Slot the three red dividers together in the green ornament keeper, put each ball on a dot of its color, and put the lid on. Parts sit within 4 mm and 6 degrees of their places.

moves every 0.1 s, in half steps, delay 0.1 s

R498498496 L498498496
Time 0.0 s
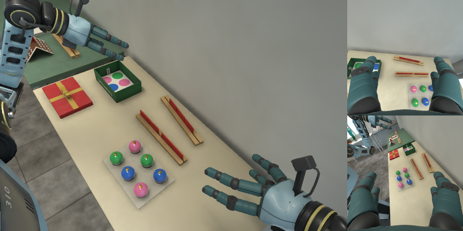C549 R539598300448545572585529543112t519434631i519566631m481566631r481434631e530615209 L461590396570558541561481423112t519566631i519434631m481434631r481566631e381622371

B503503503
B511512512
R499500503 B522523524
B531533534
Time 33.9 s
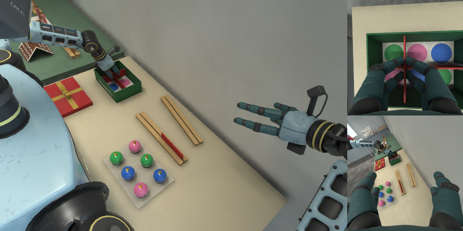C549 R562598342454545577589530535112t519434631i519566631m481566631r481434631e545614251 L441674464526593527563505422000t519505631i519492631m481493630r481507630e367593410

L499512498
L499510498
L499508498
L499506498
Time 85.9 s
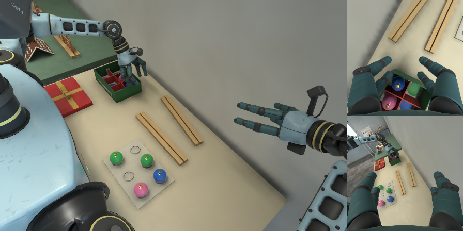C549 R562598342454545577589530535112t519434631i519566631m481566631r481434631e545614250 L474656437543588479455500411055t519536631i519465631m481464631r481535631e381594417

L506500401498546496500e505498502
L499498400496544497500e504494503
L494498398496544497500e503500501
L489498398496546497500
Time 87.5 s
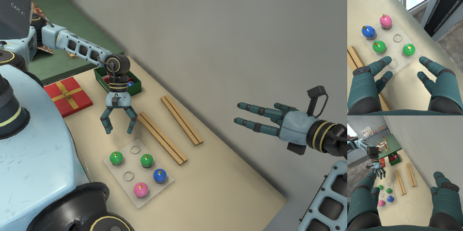C549 R562598342454545577589530535112t519434631i519566631m481566631r481434631e545614250 L465658368502583445400500496055t519536631i519465631m481464631r481535631e390597420

L487520437497512499500
L491518455
L495514476
hold
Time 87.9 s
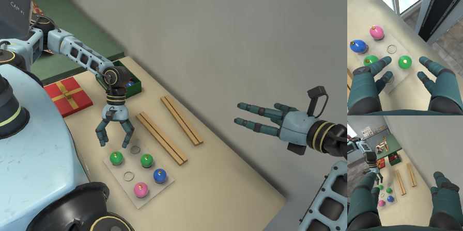C549 R562598341454545577589530535112t519434631i519566631m481566631r481434631e545614250 L463661357498583444400500504055t519536631i519465631m481464631r481535631e396599421

L498502496
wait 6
L498500501
hold
hold
L498500501
hold
hold
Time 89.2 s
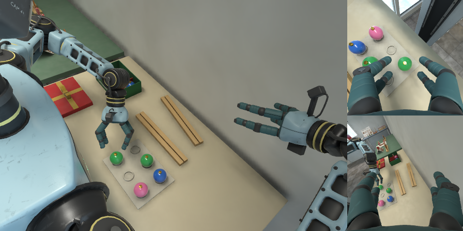C549 R562598341454545577589530535112t519434631i519566631m481566631r481434631e545614250 L463662357498583444400500504055t519536631i519465631m481464631r481535631e396600421

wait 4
L498516487
L497532477
L497548468
L498552465
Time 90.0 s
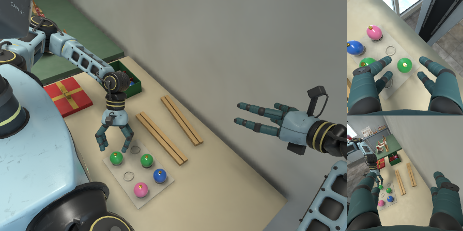C549 R562598341454545577589530535112t519434631i519566631m481566631r481434631e545614250 L463665355498583444400500504055t519536631i519465631m481464631r481535631e397601421

L497546468
L498534474
L496520484
hold
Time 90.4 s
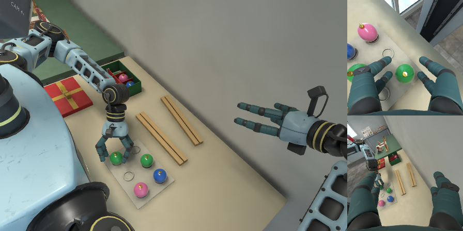C549 R562598341454545577589530535112t519434631i519566631m481566631r481434631e545613250 L462673350498582443400500504055t519536631i519465631m481464631r481535631e401605420

hold
Lt500495500i500505501m500505500r500495500
hold
Lt500495500i500505500m500505500r500495500
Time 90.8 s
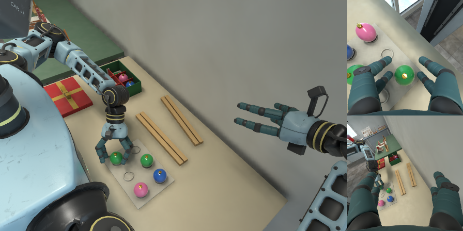C549 R562598341454545577589530535112t519434631i519566631m481566631r481434631e545614250 L462673349498583444400500504054t519535631i519465631m481464631r481535631e401606420

Lt500499500i500502500m500502500r500498500
Lt500496499i500506499m500506499r500494499
Lt500499500i500501500m500501500r500499500
Lt500496499i500505499m500506499r500495499
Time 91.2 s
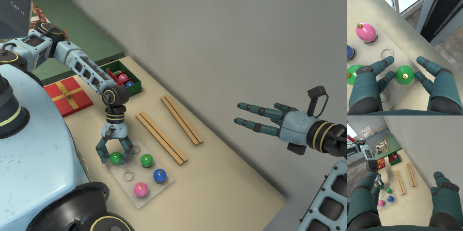C549 R562598341454545577589530535112t519434631i519566631m481566631r481434631e545614250 L462673349498583444400500504042t519530631i519471631m481470631r481530631e401606420

Lt500500501i500499500m500502500r500499500
hold
Lt500501500m500502500
Lr500498500
Lm500503500
Lr500497500
L499490498
L499472498m500503499
L499448503e498472505
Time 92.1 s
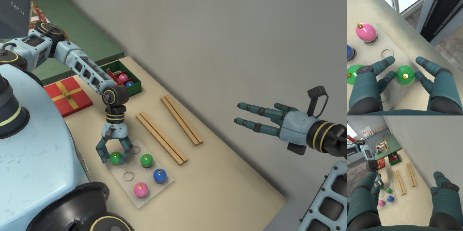C549 R562598341454545577589530535112t519434631i519566631m481566631r481434631e545614250 L462673349498583444400500504041t519529631i519471631m481470631r481530631e401606420

L500424509m500504499r500496499e490462507
L504414527501496502500
L513414556500488500500
L518428580498478501500r500496499
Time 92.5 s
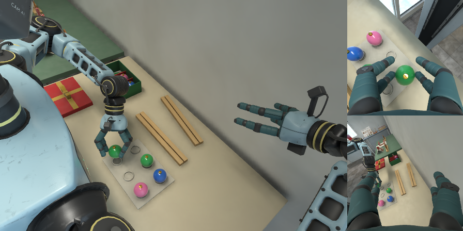C549 R562598341454545577589530535112t519434631i519566631m481566631r481434631e545614250 L463662351498583444400500503042t519529631i519471631m481470631r481530631e400600421

L521450592498468501500
L521470590498460501500
L518484585500454500500m500504499r500495499
L515492580500452500500
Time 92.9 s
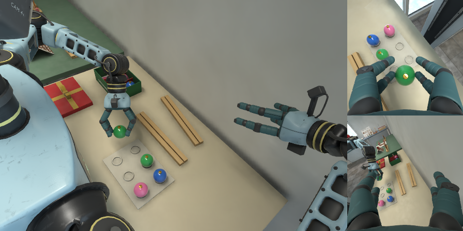C549 R562598341454545577589530535112t519434631i519566631m481566631r481434631e545614250 L467652365507582444401500487042t519529631i519471631m481470631r481530631e391596420

L516496577502452499500m500505499
L515498575502452499500
L515500575502452499500
L515500575500452500500
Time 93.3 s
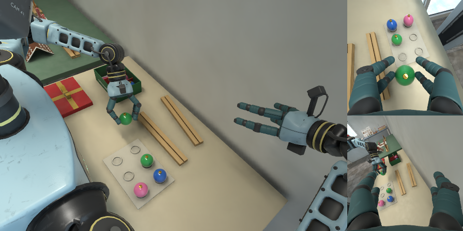C549 R562598341454545577589530535112t519434631i519566631m481566631r481434631e545614250 L470651379523582448409500459042t519529631i519471631m481470631r481529631e382594418

L517500574500452500500m500506500
L517500574500452500500r500495500
L516498572502452499500
L516498572502452499500
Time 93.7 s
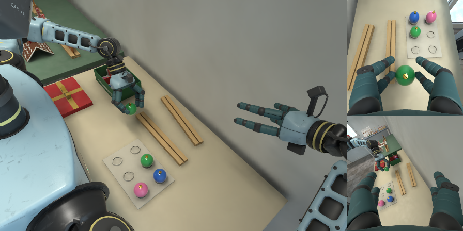C549 R562598342454545577589530535112t519434631i519566631m481566631r481434631e545614250 L474651392536582456424499435042t519529631i519471631m481470631r481530631e378593416

L516498572503452501500r500494499
L516500572500452500500m500506499
L517500574500452500500
L517500574502454499500r500493499
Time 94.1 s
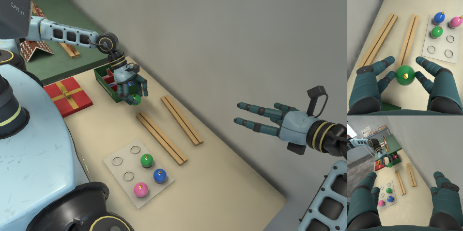C549 R562598342454545577589530535112t519434631i519566631m481566631r481434631e545614250 L477651404546583467443499418042t519529631i519471631m481471632r481530632e376593415

L517498574502452499500
L516498572502452499500
L516498572502452499500
L516498572502452499500m500506498r500493498
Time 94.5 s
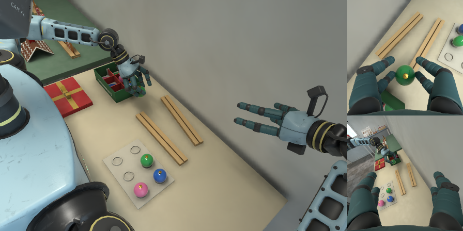C549 R562598342454545577589530535112t519434631i519566631m481566631r481434631e545614250 L481651419554583483471499404042t519529631i519471631m481471632r481529631e377593415

L516498572502452499500
L516498572500452500500e521496512
L514498573500452500500
L512498572503452501500m500507499
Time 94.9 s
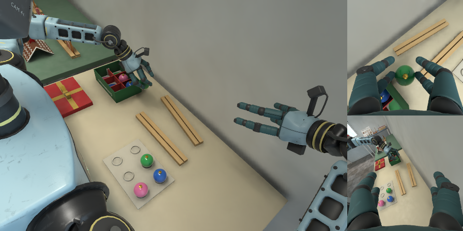C549 R562598342454545577589530535112t519434631i519566631m481566631r481434631e545614250 L484651432556583499499499400042t519529631i519471631m481470631r481529631e379593416

L510500573503452501500r500493499
L505498573503452501500
L504498574502452499500m500508499
L499498574502452499500
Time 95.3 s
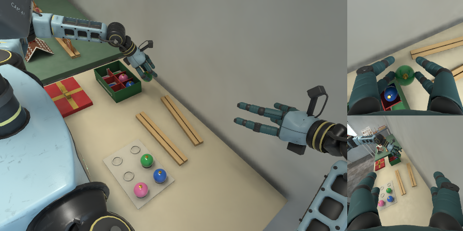C549 R562598342454545577589530535112t519434631i519566631m481566631r481434631e545614250 L486651446554583515527499404042t519529631i519471631m481470631r481529631e383593418

L496498573502452499500
L490498574501452502500
L482500572501452502500
L474498569503452501500
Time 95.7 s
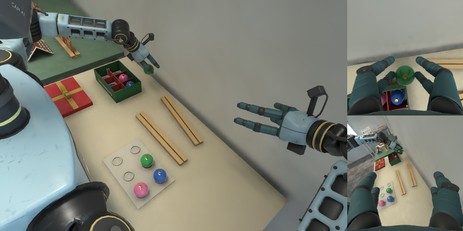C549 R562598342454545577589530535112t519434631i519566631m481566631r481434631e545614250 L486651459548583529554499416042t519529631i519471631m481471631r481529631e387594419

L462500564502452499500
L453498555502452499500m500508499
L442498545500452500500
L434498533501452502500r500492499
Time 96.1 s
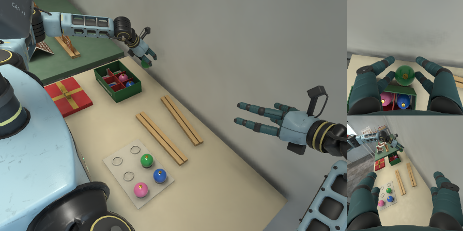C549 R562598342454545577589530535112t519434631i519566631m481566631r481434631e545614250 L481651471538583542575499434042t519529631i519471631m481471631r481529631e389594420

L427498523501452502500
L424498513503452501500
L423498507502452499500
L418500505500454500500
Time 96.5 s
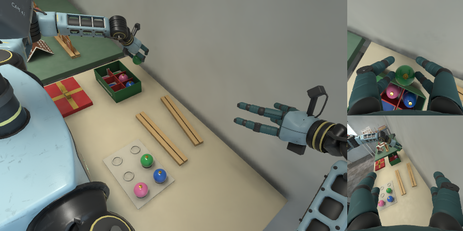C549 R562598342454545577589530535112t519434631i519566631m481566631r481434631e545614250 L469651477524583551591500458042t519529631i519471631m481471631r481529631e385594419

L409504505500456500500m500509498
L404508505501462502500
L408512504501472502500
L424516504500482500500
